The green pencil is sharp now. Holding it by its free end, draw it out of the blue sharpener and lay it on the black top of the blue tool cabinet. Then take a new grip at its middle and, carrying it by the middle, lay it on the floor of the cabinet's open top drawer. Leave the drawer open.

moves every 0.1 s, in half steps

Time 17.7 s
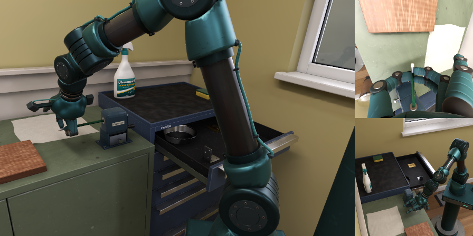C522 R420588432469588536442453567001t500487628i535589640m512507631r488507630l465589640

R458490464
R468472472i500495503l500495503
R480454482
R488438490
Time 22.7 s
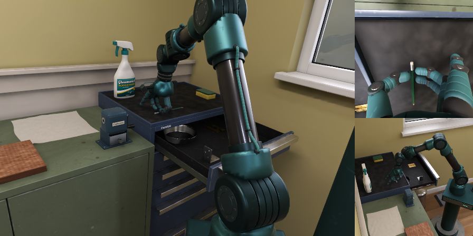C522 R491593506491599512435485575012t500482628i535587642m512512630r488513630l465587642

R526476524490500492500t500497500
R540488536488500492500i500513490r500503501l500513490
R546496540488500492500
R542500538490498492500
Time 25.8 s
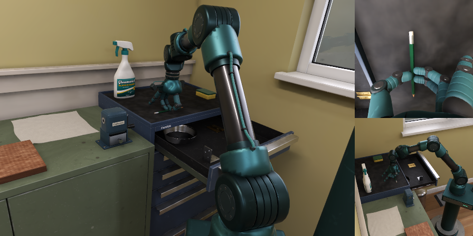C522 R502596516499600501434499575001t500487629i535599632m512507631r488507631l465602630

Rt500504498i500495504m500496498r500496498l500494505
Ri500496503l500494505
Ri500495504m500497499r500497499l500494505
Ri500495504l500493505
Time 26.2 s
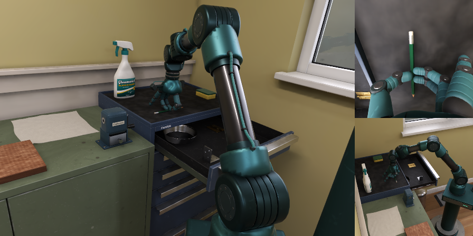C522 R502596516499600502434498575001t500487629i535596635m512506631r488506631l465596635

hold
R500498500
R500492500r500497498l500494504
R500484500l500494504
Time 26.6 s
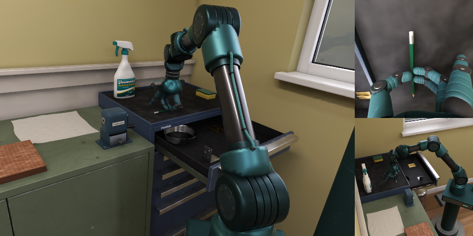C522 R502595516499600502434498575001t500488629i535593637m512507631r488507631l465591638

R500476500
R500472500l500496502
R500468500
R500474500
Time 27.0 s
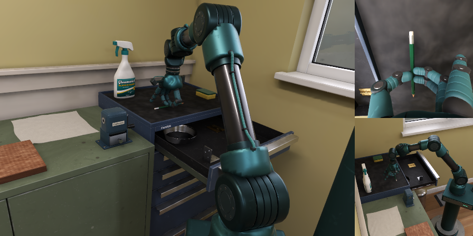C522 R502590516499600501434499575001t500488629i535592638m512506631r488507631l465586641

R500484500l500497501
hold
hold
hold
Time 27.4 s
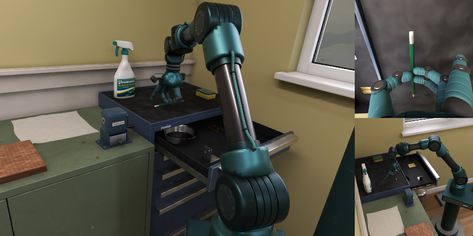C522 R502588516499600501434499575001t500488629i535591638m512506631r488507631l465583643

R516496492506502504500
R536492482514506510500
R562484470522510516500
R578482462524512518500
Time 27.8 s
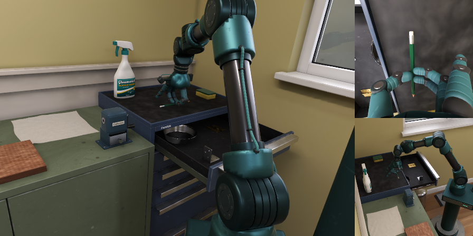C522 R510586512492599512439486578001t500488629i535591638m512506631r488507631l465582643

R592482454524512520500
R598490450522510518500
R604496448518508514500
R604500450514506510500
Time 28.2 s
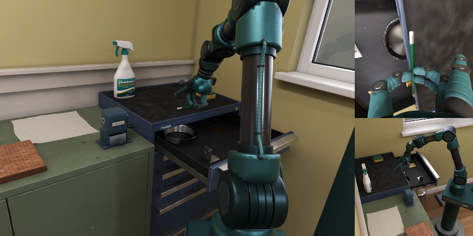C522 R530585502482595527446468578001t500488629i535591638m512506631r488506631l465582643

R602504452510506508500
R600506452510506506500
R602508450508506506500
R596512452506504506500
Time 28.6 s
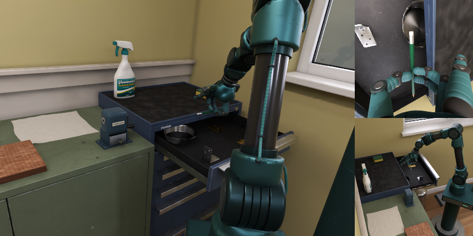C522 R550586493479592534451460578001t500488629i535591638m512506631r488506631l465582643

R586528458502504502500
R566548470496504498500
R540574484486502492500
R520592494480502488500
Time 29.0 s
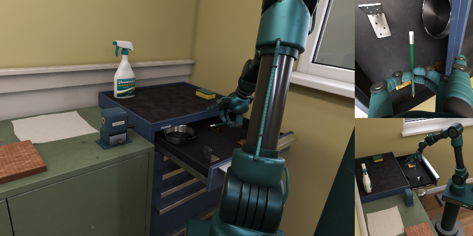C522 R561597488481594530452465580001t500488629i535591638m512506631r488506631l465582643

R504600500476500486500
R500598504478500484500
R496582504482500488500
R496566502488500492500
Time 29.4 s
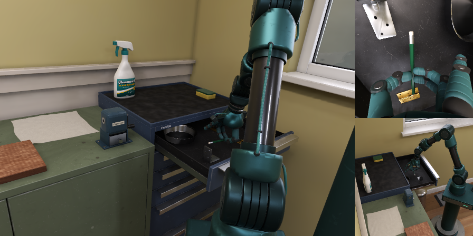C522 R562615488489598516450481584001t500488629i535591638m512506631r488506631l465582643

R498550502492500494500
R500540502494500496500
R500530502
R500522500
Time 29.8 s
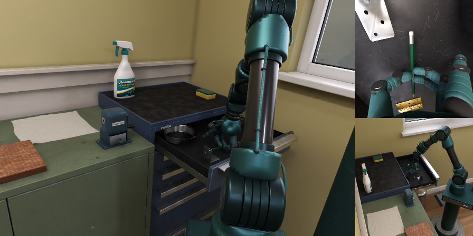C522 R561623488492599513449485585001t500488629i535591638m512506631r488506631l465582643

Rt500503499m500496498r500496498
R500504500
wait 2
Rt500501500m500498499r500498499
R500502500t500500499m500499500r500499500
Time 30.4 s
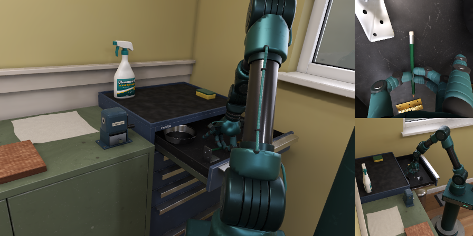C522 R561623488492599513449485585001t500488628i535591638m512506631r488507631l465582643

Rt500499500m500501500r500501500
R500500500
Rt500498500m500502500r500502500
R500496500m500502500r500502500
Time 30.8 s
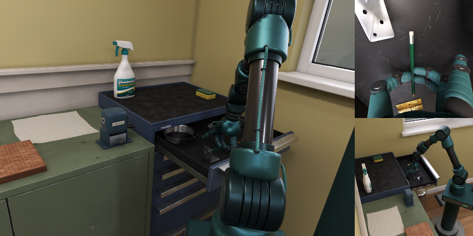C522 R561623488492599513449485585002t500487628i535591638m512508631r488508631l465582643

R500480500t500494501i500501499m500506500r500506500l500501499
R500462500502500500500t500491501i500506496m500510500r500510500l500510494
R502444498504500502500t500489501i500508493m500512500r500512500l500515491
R504430494508500504500t500488500m500512500r500512500l500514491
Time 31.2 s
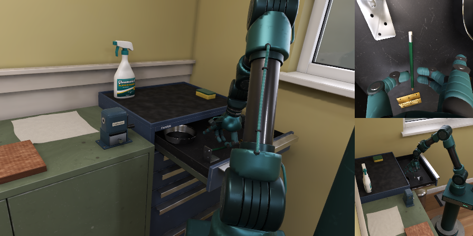C522 R562617488491599514449483585017t500481629i535593637m512516631r488516631l465590638

R508412490512500508500t500487500i500505496m500512500r500512500l500509494
R510402488518500510500t500487502m500512500r500512500l500507495
R512394486520500512500t500486507i500505496m500512504r500512504l500505496
R514394484520500514500t500491505r500509505
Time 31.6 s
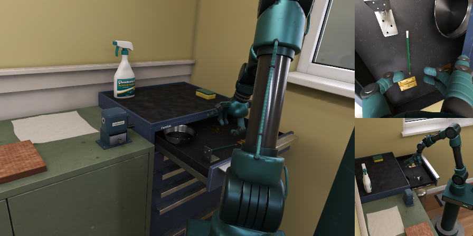C522 R563597486485596525451471582044t500468630i535596635m512530632r488530632l465602630

R514398486518500512500t500494503
R512406488518500510500i500504496m500502502l500502498
R506428492514500508500t500499500i500504496m500501501
R504452492508500508500
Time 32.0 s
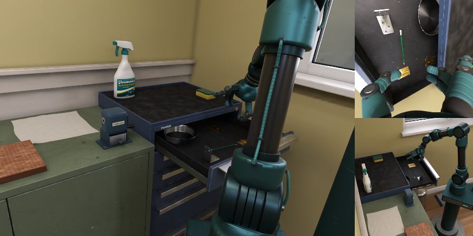C522 R565579484479591537453457577055t500462634i535599633m512535636r488536636l465601631

R504478496504500504500i500502498
R502492500
hold
R500500500i500503498
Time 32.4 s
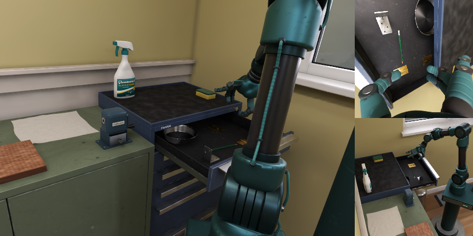C522 R566576483477589538454455577055t500463633i535597634m512535636r488536636l465601631

hold
Ri500504496
Ri500504496
Ri500503497
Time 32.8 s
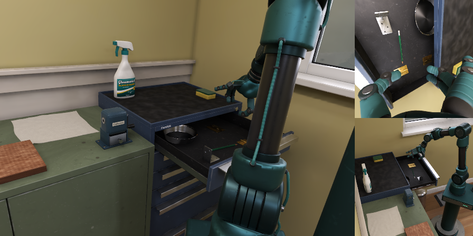C522 R566576483477589538454455577055t500463633i535601630m512535636r488536636l465601631

hold
hold
hold
hold
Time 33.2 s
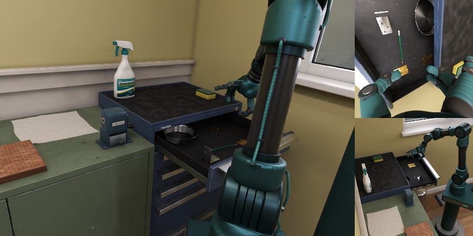C522 R566576483477589538454455577055t500463633i535602629m512535636r488536636l465601631

hold
hold
hold
hold
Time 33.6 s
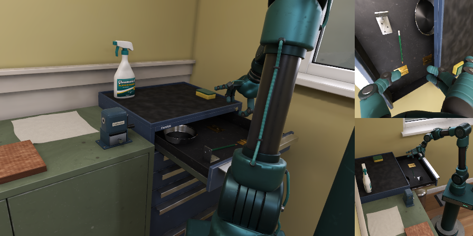C522 R566576483477589538454455577055t500463633i535602629m512535636r488536636l465601631

done
